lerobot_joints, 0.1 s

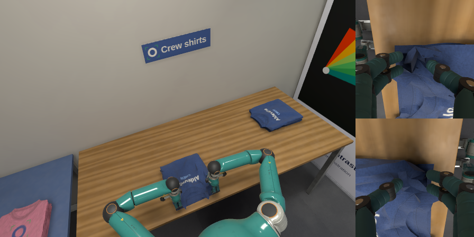R joints 101 62 -62 127 87 -94 -92, 418 -118 45, 8 1 -100, -100 0 -8, 34, tips 0 -26 145, 12 25 147, -12 25 146. L joints 115 65 -78 128 -90 84 89, 419 117 48, 9 1 -100, 100 0 9, 34, tips 0 26 145, 12 -25 146, -12 -25 146. Torso joints 364. Base. Camera -124 170 1185, 72 -18 -67, -34 -93 -11
{"right_j1.pos": 101.3, "right_j2.pos": 61.7, "right_j3.pos": -61.8, "right_j4.pos": 127.2, "right_j5.pos": 86.8, "right_j6.pos": -94.4, "right_j7.pos": -92.2, "right_grip.pos": 27, "right_thumb_x.pos": 0.0, "right_thumb_y.pos": -26.2, "right_thumb_z.pos": 145.4, "right_index_x.pos": 11.5, "right_index_y.pos": 24.9, "right_index_z.pos": 147.0, "right_middle_x.pos": -11.5, "right_middle_y.pos": 25.2, "right_middle_z.pos": 146.4, "left_j1.pos": 115.2, "left_j2.pos": 64.7, "left_j3.pos": -78.2, "left_j4.pos": 127.5, "left_j5.pos": -89.6, "left_j6.pos": 83.9, "left_j7.pos": 88.8, "left_grip.pos": 27, "left_thumb_x.pos": 0.0, "left_thumb_y.pos": 26.0, "left_thumb_z.pos": 145.3, "left_index_x.pos": 11.5, "left_index_y.pos": -24.9, "left_index_z.pos": 146.2, "left_middle_x.pos": -11.5, "left_middle_y.pos": -24.6, "left_middle_z.pos": 146.5, "t1.pos": 364.2, "forward.pos": 0.0, "left.pos": 0.0, "turn_left.pos": 0.0}

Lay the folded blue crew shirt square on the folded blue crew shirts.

{"right_j1.pos": 100.1, "right_j2.pos": 61.6, "right_j3.pos": -62.4, "right_j4.pos": 127.5, "right_j5.pos": 85.3, "right_j6.pos": -93.7, "right_j7.pos": -92.2, "right_grip.pos": 27, "right_thumb_x.pos": 0.0, "right_thumb_y.pos": -26.5, "right_thumb_z.pos": 145.3, "right_index_x.pos": 11.5, "right_index_y.pos": 25.1, "right_index_z.pos": 147.1, "right_middle_x.pos": -11.5, "right_middle_y.pos": 25.9, "right_middle_z.pos": 146.6, "left_j1.pos": 114.0, "left_j2.pos": 64.3, "left_j3.pos": -78.8, "left_j4.pos": 127.7, "left_j5.pos": -91.2, "left_j6.pos": 83.3, "left_j7.pos": 89.1, "left_grip.pos": 27, "left_thumb_x.pos": 0.0, "left_thumb_y.pos": 26.3, "left_thumb_z.pos": 145.3, "left_index_x.pos": 11.5, "left_index_y.pos": -24.9, "left_index_z.pos": 146.3, "left_middle_x.pos": -11.5, "left_middle_y.pos": -25.1, "left_middle_z.pos": 146.6, "t1.pos": 364.2, "forward.pos": 0.0, "left.pos": 0.0, "turn_left.pos": 0.0}
